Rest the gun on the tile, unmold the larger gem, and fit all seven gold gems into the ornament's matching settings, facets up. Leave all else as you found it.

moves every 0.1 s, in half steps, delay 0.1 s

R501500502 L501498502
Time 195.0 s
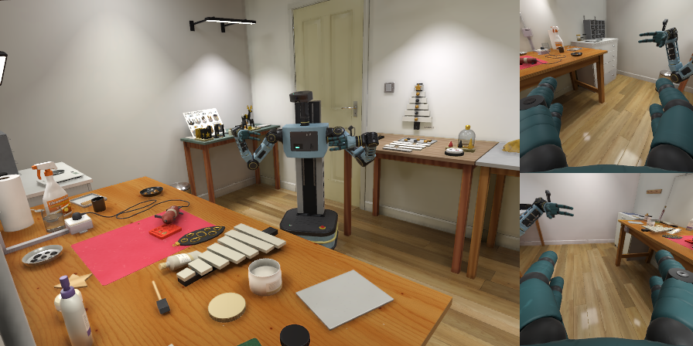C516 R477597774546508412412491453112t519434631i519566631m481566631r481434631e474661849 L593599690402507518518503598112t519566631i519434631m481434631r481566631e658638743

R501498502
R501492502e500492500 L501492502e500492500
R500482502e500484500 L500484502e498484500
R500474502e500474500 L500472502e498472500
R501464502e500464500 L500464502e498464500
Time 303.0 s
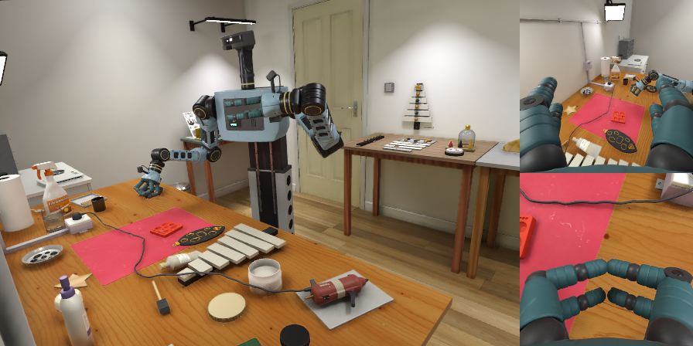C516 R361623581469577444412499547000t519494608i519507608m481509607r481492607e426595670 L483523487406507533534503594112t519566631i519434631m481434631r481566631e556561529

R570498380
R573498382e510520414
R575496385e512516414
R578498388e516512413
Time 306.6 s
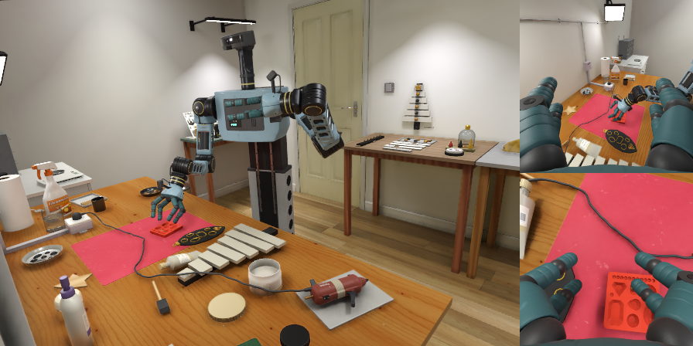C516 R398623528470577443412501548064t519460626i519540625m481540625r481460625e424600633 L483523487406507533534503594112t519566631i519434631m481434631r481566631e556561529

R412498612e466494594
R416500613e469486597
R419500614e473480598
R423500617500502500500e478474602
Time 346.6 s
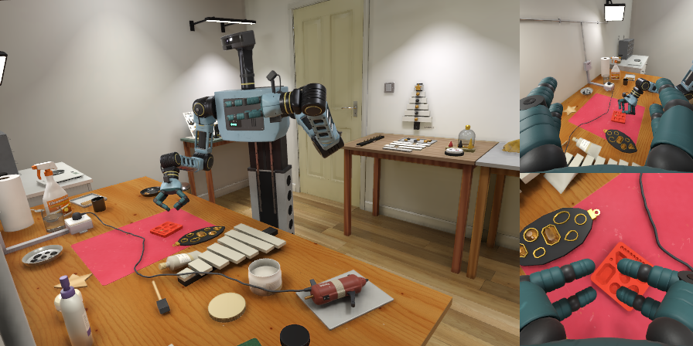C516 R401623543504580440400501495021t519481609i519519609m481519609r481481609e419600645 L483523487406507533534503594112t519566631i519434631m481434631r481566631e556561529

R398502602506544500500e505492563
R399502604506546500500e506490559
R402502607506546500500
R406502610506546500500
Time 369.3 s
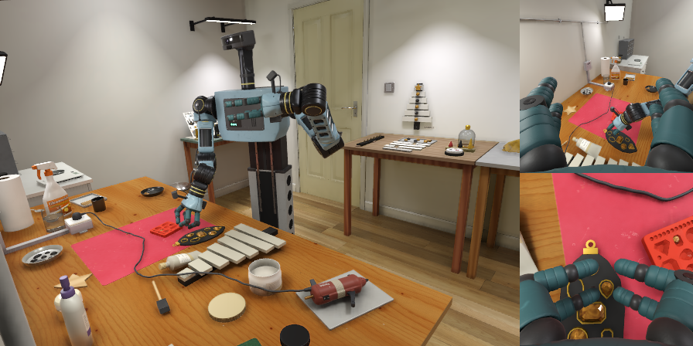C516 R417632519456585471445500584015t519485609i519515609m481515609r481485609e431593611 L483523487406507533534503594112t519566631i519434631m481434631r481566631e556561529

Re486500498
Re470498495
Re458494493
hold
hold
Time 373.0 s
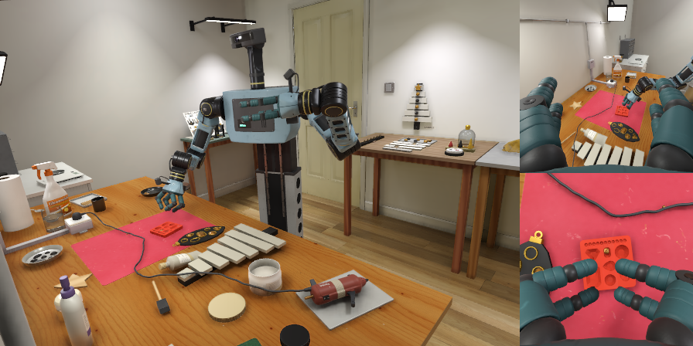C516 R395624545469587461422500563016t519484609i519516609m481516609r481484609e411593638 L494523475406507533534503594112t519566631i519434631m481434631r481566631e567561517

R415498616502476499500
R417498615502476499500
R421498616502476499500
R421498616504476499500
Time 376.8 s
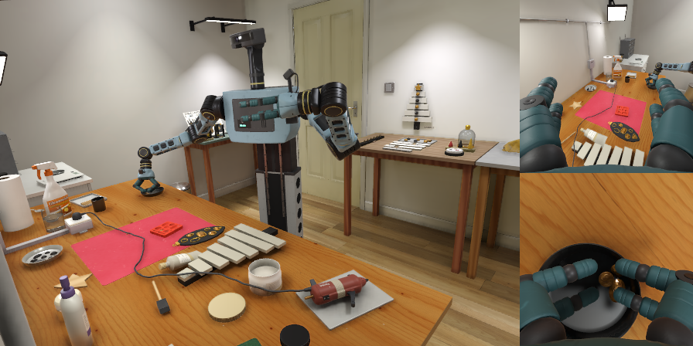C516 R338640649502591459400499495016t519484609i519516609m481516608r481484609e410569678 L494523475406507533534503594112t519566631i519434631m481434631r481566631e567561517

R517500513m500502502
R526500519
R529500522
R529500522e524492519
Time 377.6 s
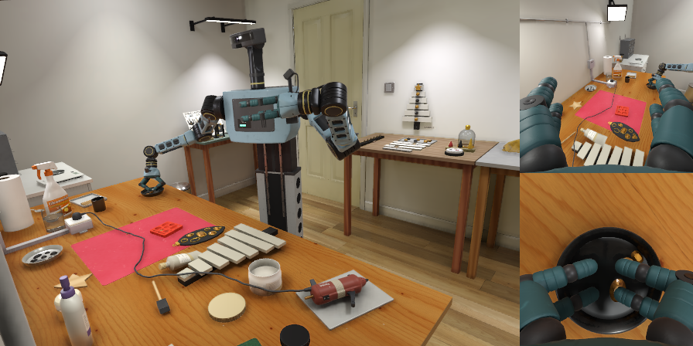C516 R345640653501591460400499495016t519484609i519516609m481516609r481484609e416568683 L494523475406507533534503594112t519566631i519434631m481434631r481566631e567561517

R498488501500504500500m500502502
R491486502498512500500
R487488503496518499500m500500499
R483492502496522499500m500499499
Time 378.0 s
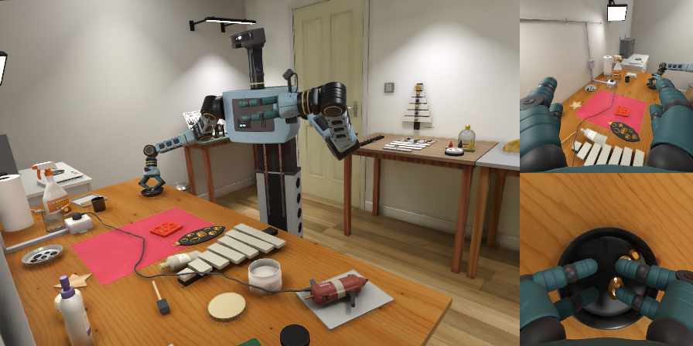C516 R344638654500591459400500498016t519484609i519516609m481518610r481484609e417567683 L494523475406507533534503594112t519566631i519434631m481434631r481566631e567561517

R481494501496524499500
R484494500496522499500
R487494501496518501500
hold
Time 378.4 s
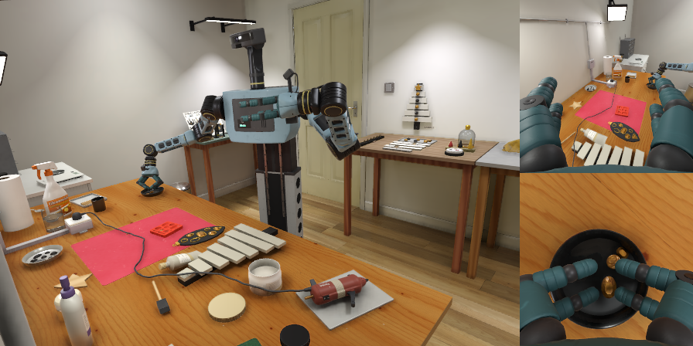C516 R340638654496590458401501511016t519484609i519516609m481517610r481484609e417568683 L494523475406507533534503594112t519566631i519434631m481434631r481566631e567561517

R498498501
R500498500500502500500
hold
hold
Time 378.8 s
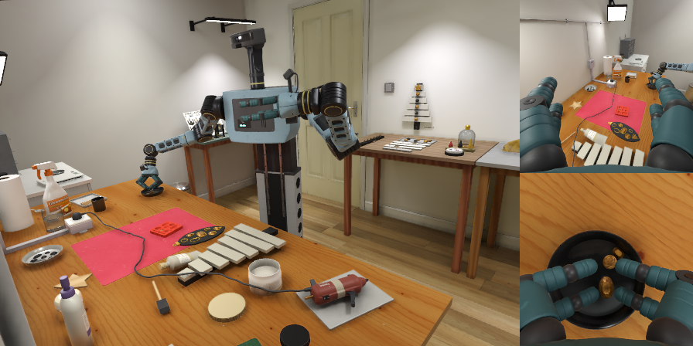C516 R340637654494590457401500515016t519484609i519516609m481517610r481484609e417568682 L494523475406507533534503594112t519566631i519434631m481434631r481566631e567561517

hold
R502512500500496502500
R504522501500492502500
R504528501
R502524500
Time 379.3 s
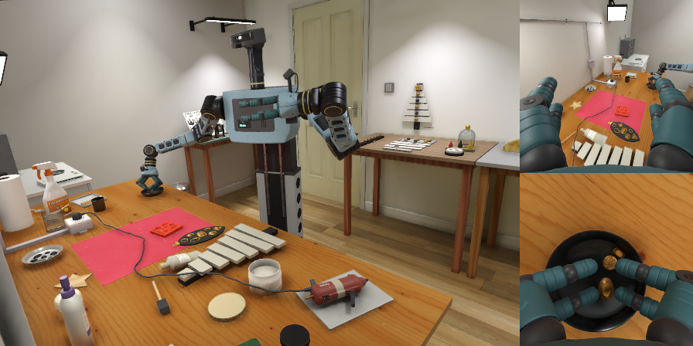C516 R340639654494590457401500513016t519484609i519516609m481517610r481484609e417569682 L494523475406507533534503594112t519566631i519434631m481434631r481566631e567561517

R502516500
hold
hold
R501506502r500499501
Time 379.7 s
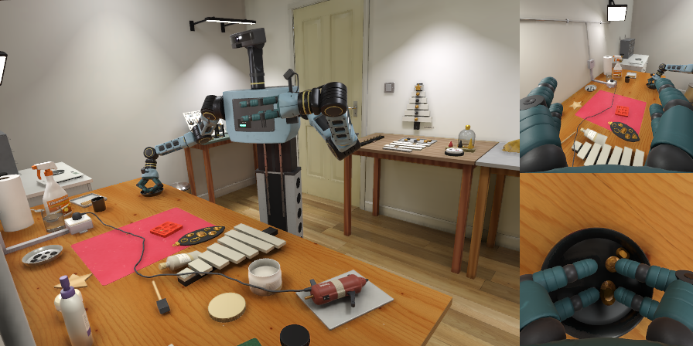C516 R340641653494590457401499511016t519484609i519516609m481516609r481484608e416570681 L494523475406507533534503594112t519566631i519434631m481434631r481566631e567561517

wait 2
Rt500505500i500495500m500496501r500504501
hold
Rt500505500i500495500m500496501r500504501
Rt500505500i500495500m500496501r500504501
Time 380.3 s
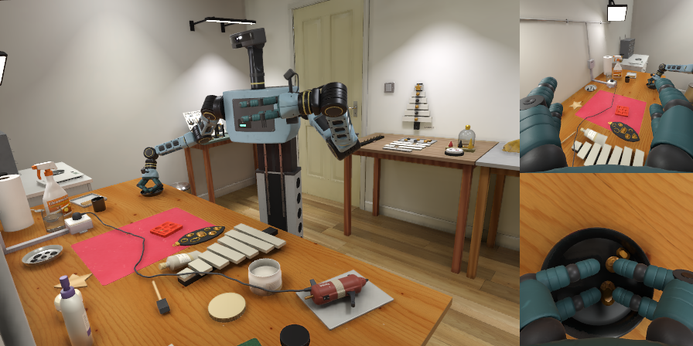C516 R340642653495590457401499511010t519487609i519513609m481513608r481487608e416570681 L494523475406507533534503594112t519566631i519434631m481434631r481566631e567561517

Rt500505500i500495500m500501501r500499501
Rt500505500i500495500
Rt500504500i500495500
Rt500501499i500499499m500498500r500502500
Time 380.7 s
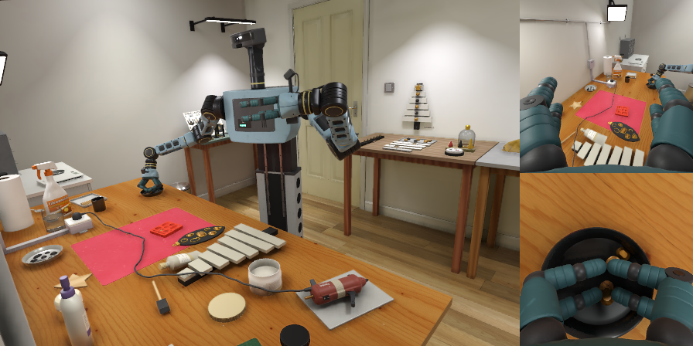C516 R340641653495590457401499511000t519493609i519508609m481513608r481487608e416570681 L494523475406507533534503594112t519566631i519434631m481434631r481566631e567561517

Rt500500498i500499498m500498499
Rr500502500
hold
R501504502498500500500
R501496502r500502500
R501482502
R501470502
R501460502
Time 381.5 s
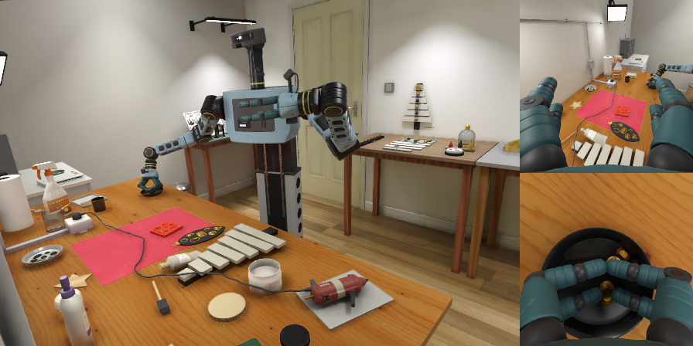C516 R340641653495590457401500511000t519493608i519507608m481513608r481488609e416570681 L494523475406507533534503594112t519566631i519434631m481434631r481566631e567561517

R502466500
R502478500
hold
hold
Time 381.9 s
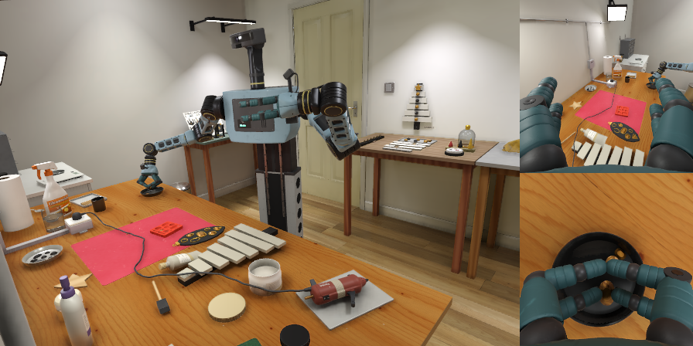C516 R340636654495590457401500511000t519493608i519507608m481513608r481487609e417568683 L494523475406507533534503594112t519566631i519434631m481434631r481566631e567561517

hold
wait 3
R502498500
R504498499
hold
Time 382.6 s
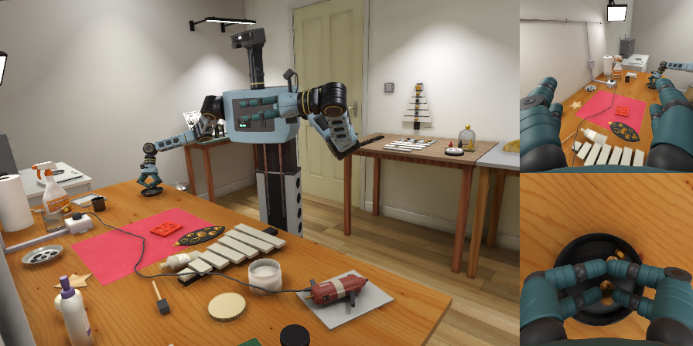C516 R340635653495590456401500511000t519493608i519507608m481513608r481487609e417568683 L494523475406507533534503594112t519566631i519434631m481434631r481566631e567561517

hold
hold
R507478479500504500500e513508499
R515456456500510500500e524512502
R523440425500516500500
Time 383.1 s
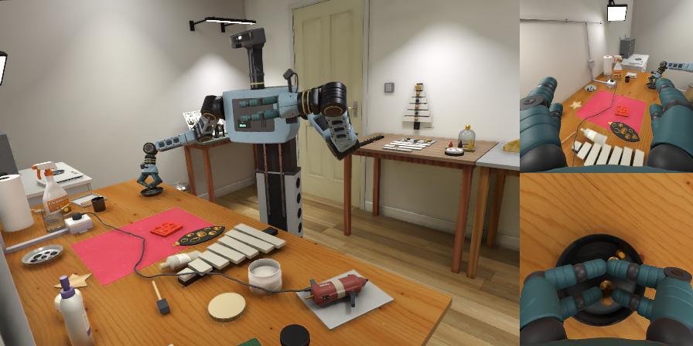C516 R340635653495590457401500512000t519493608i519507608m481513608r481487609e418568683 L494523475406507533534503594112t519566631i519434631m481434631r481566631e567561517

R533442403500518500500e533522498
R539456386498520500500e530534487
R542476375498520500500e524538479
R546488369498520500500
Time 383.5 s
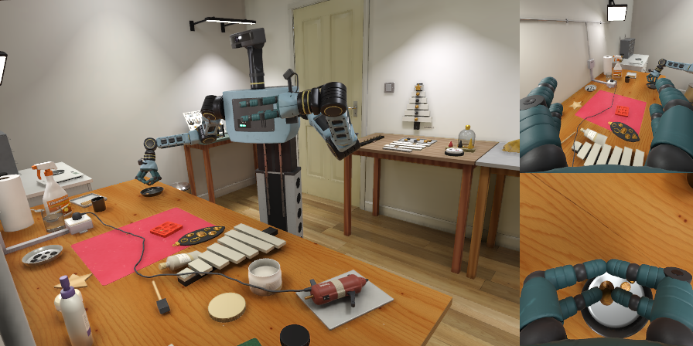C516 R345626638491590458402500521000t519493608i519507608m481513608r481487609e423572683 L494523475406507533534503594112t519566631i519434631m481434631r481566631e567561517

R550496368498520500500
R554498369498520500500
R556498370498520500500
R558498370498520500500
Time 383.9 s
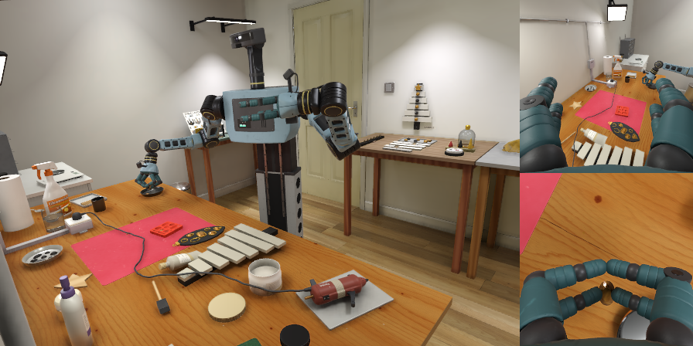C516 R353625617486590460406500533000t519493608i519507608m481513608r481487609e426577679 L494523475406507533534503594112t519566631i519434631m481434631r481566631e567561517

R560498371498522500500
R563498374498522501500
R565498374498522501500
R567496377498520500500
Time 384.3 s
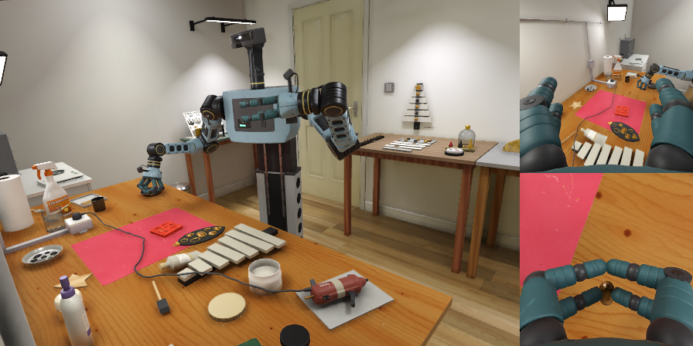C516 R362625595481590462410500544000t519493608i519507608m481513608r481487609e424582673 L494523475406507533534503594112t519566631i519434631m481434631r481566631e567561517

R569496377498520500500
R572496380498520500500
R576498381498520500500
R578498382498520500500e497540400
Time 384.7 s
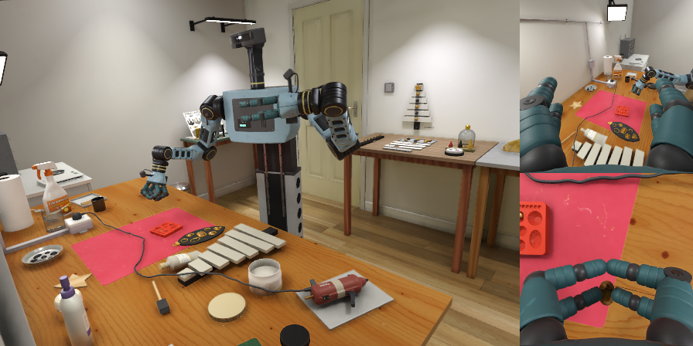C516 R373625574476590464416499555000t519493608i519507608m481513608r481487609e421590661 L494523475406507533534503594112t519566631i519434631m481434631r481566631e567561517

R579498384498520500500e502536393
R581498384498520500500e512532389
R584498387498520500500e523528384
R586498388498520500500e532520382
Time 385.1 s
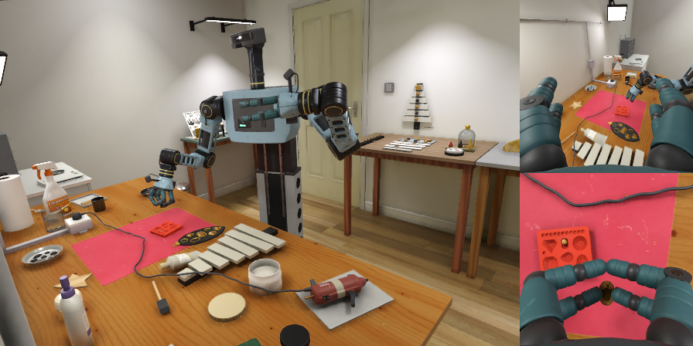C516 R386625554472590467424500565000t519493608i519507608m481513608r481487609e422596643 L494523475406507533534503594112t519566631i519434631m481434631r481566631e567561517

R588496390498520500500e538512382
R590496391500520500500e542504383
R593498394498520500500e546496386
R595502396498520500500e550488391
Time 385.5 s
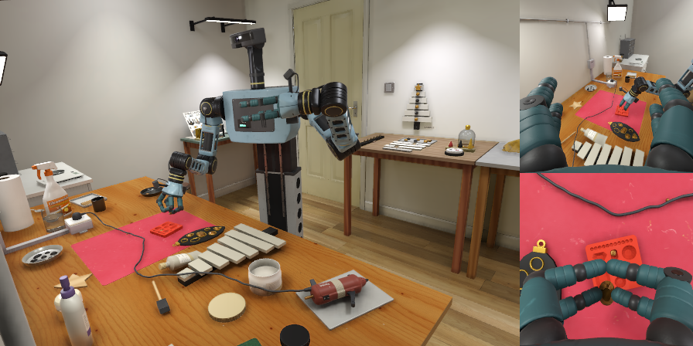C516 R401625536468590471432500574000t519493608i519507608m481513608r481487609e428599624 L494523475406507533534503594112t519566631i519434631m481434631r481566631e567561517

R594510400498520500500e553480398
R587526411498520500500e552478410
R575542424498518500500e546476425
R558548444498514500500e535480445
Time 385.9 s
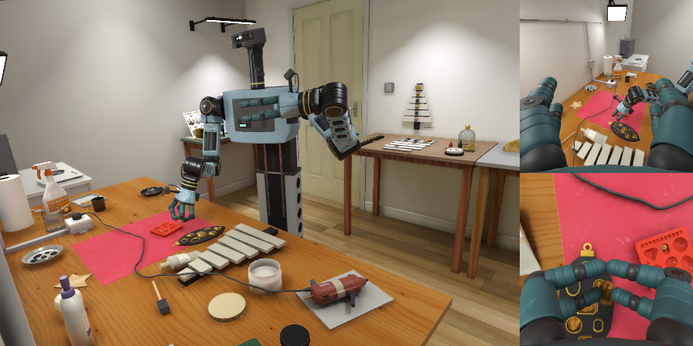C516 R416626518464590475442500581000t519493608i519507608m481513608r481487609e436597606 L494523475406507533534503594112t519566631i519434631m481434631r481566631e567561517

R541542461498510500500e516482461
R523528481e504490478
hold
R502506500
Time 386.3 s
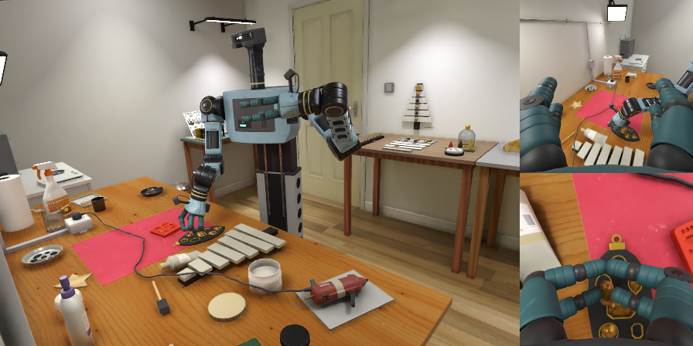C516 R424633510462590478448499585000t519493608i519507608m481513608r481487609e441594599 L494523475406507533534503594112t519566631i519434631m481434631r481566631e567561517

hold
hold
hold
hold
hold
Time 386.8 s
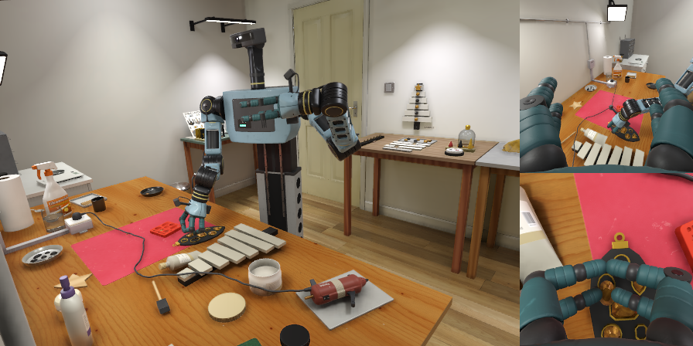C516 R425634510463590477448500585000t519493608i519507608m481513608r481487609e440594599 L494523475406507533534503594112t519566631i519434631m481434631r481566631e567561517

R497498505
hold
hold
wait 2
R500512502
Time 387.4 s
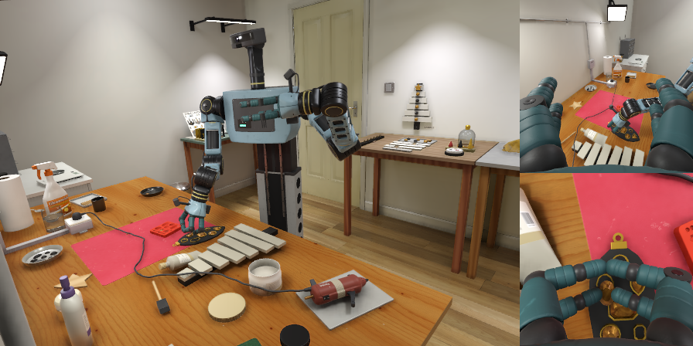C516 R424634510463590477448500585000t519493608i519507608m481513608r481487609e440594599 L494523475406507533534503594112t519566631i519434631m481434631r481566631e567561517

R500526500
R500532500
R500528500
hold
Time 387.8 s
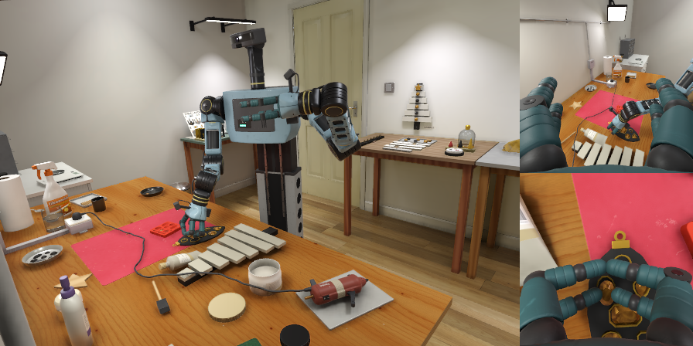C516 R424638510462590477448500585000t519493608i519507608m481513608r481487609e441594599 L494523475406507533534503594112t519566631i519434631m481434631r481566631e567561517

R500508502
hold
hold
hold
Rm500498500
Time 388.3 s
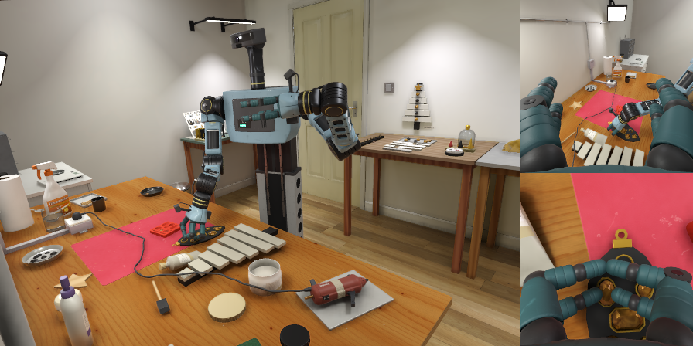C516 R424640510463590477448500585000t519493608i519507608m481513608r481487609e441594599 L494523475406507533534503594112t519566631i519434631m481434631r481566631e567561517

Rt500498500i500502500m500499500r500500499
Rt500492501i500507501m500503501r500497500
Rt500489501i500510501m500505500r500495500
Ri500509501
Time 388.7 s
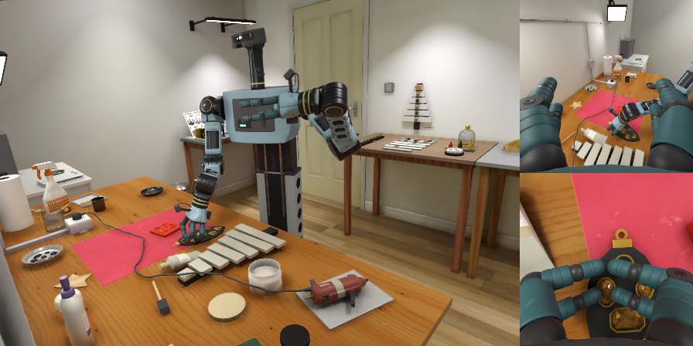C516 R424640510463590477448500585006t519488609i519511609m481514609r481486609e441594599 L494523475406507533534503594112t519566631i519434631m481434631r481566631e567561517

Rr500496500
Rr500498500
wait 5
R499496504
R499482504
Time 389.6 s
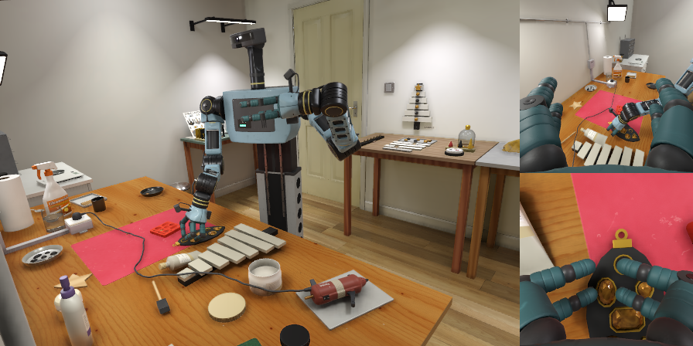C516 R424640510463590477448500585020t519482609i519518609m481518609r481482609e441594599 L494523475406507533534503594112t519566631i519434631m481434631r481566631e567561517

R499468504
R500458502
R500460502
R500472502
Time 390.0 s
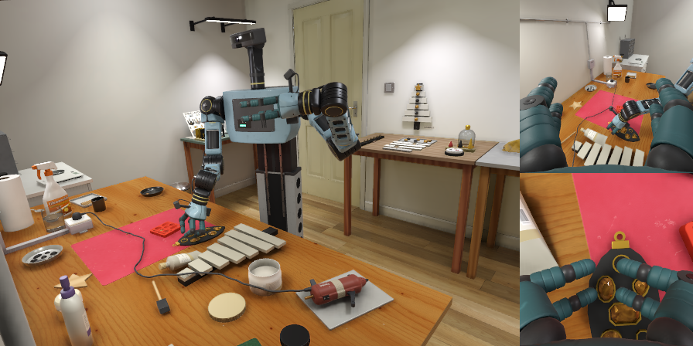C516 R424636510463590477448500585020t519482609i519518609m481518609r481482609e441594599 L494523475406507533534503594112t519566631i519434631m481434631r481566631e567561517

hold
R500494502
hold
hold
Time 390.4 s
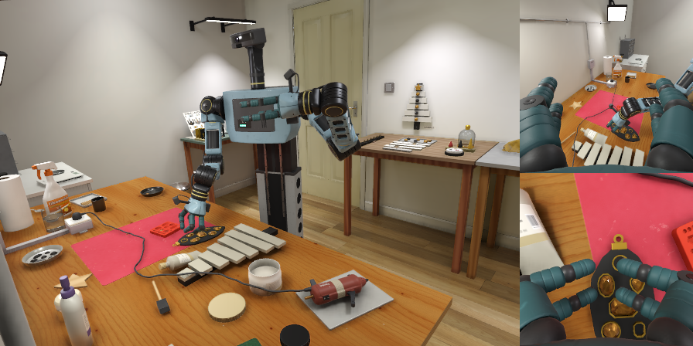C516 R424632510463590477448500585020t519482609i519518609m481518609r481482609e441594599 L494523475406507533534503594112t519566631i519434631m481434631r481566631e567561517

hold
R481482518500500502500t500501500i500498499m500499500r500501500
R460464535497500503500t500502499i500497498m500498499r500503499e475510527
R434454557497498505500t500501499i500499499m500499500r500501500e461518548
R415456573496498507500t500502499i500497499m500498499r500502499e451520562
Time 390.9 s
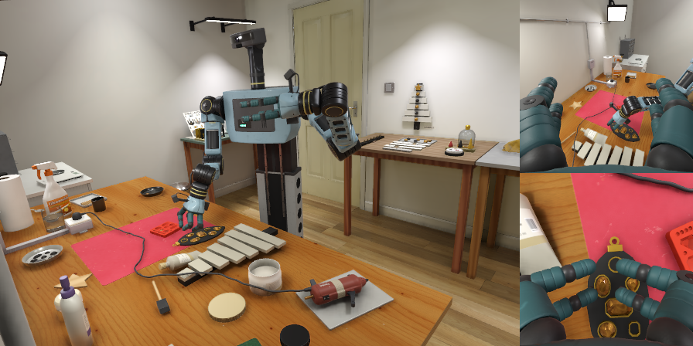C516 R422630512462589477448500585018t519483609i519517609m481517609r481483609e440594600 L494523475406507533534503594112t519566631i519434631m481434631r481566631e567561517

R402470584496498507500t500501500i500499500m500499500r500501500
R398484592496498507500i500498499m500498499r500502499
R397494596496498507500t500501501i500499501m500498501r500502501
R398496600496498509500t500501500i500498500m500499500r500502500e454508598
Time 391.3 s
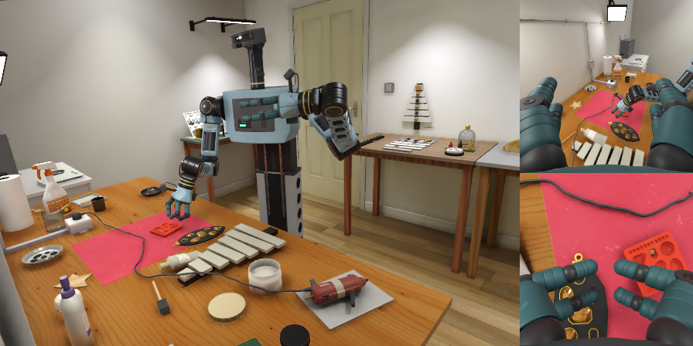C516 R407624524459587473446501584015t519484608i519515608m481516608r481484608e432598612 L494523475406507533534503594112t519566631i519434631m481434631r481566631e567561517

R400496602496498509500t500500501i500501501m500501501r500499501e455500602
R402498603496498509500t500501501i500500501m500500501r500500501e459494603
R405498606496498509500t500501500e465486605
R409498607496498509500e473480607
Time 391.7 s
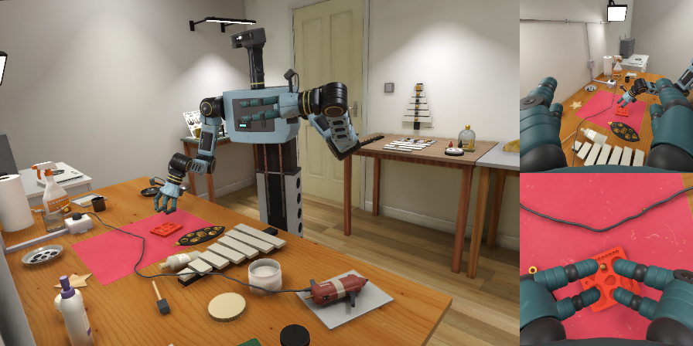C516 R390624540456585470445501584013t519485609i519514609m481515609r481485609e425599630 L494523475406507533534503594112t519566631i519434631m481434631r481566631e567561517

R412496610496498509500e479474608
R416496613496498507500e485468608
R417498615496498507500e493462608
R419498616496498509500e502456604
